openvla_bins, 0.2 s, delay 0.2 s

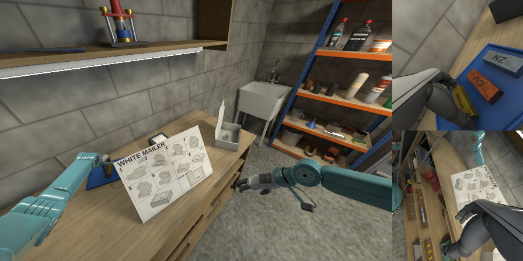R 228 248 535, 4 65 76, -98 -11 15, 67, tips 16 6 124, 21 87 125, 4 88 125. L -518 229 769, -8 82 57, 39 55 -73, 76, tips 15 1 126, 21 -90 125, 4 -90 125. Base. Head 11 37. Camera 673, 0 -80 -61

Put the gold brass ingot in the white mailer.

128 128 128 128 128 128 177 128 128 128 128 128 128 128 128 128 127 96 105 140 126 130 163 128 128 128 128 128 128 128 128 128 128 128 128 128 128
